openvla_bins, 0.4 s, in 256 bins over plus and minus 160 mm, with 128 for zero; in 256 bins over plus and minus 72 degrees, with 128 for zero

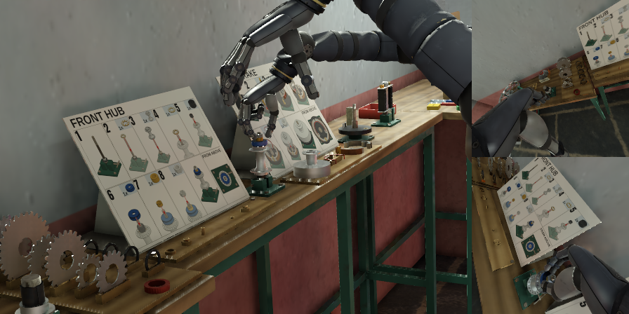R 59 -57 1860, 7 97 22, -99 8 -7, 19, tips 16 30 125, 24 64 125, 6 65 125, -10 40 66, -21 39 59. L 52 -92 1141, 7 97 22, 99 -4 -14, 96, tips 15 12 123, 21 -106 124, 4 -106 125, -13 -107 122, -28 -104 102. Base. Camera 1353, -7 -97 -22

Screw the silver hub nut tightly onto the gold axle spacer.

126 128 134 128 128 128 49 128 128 128 128 128 128 128 128 128 128 128 128 128 128 128 128 128 128 128 128 128 255 128 128 128 128 128 128 128 128 128 128 128 128 128 128 128 128 128 128
